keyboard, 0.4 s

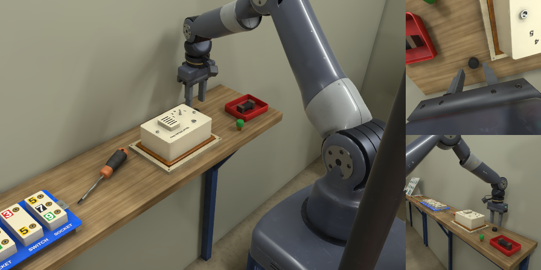R 6 669 1140, -1 100 0, -68 0 -73, 44. Base. Camera 720, 2 57 82, 100 -4 0

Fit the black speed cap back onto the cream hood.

> f3
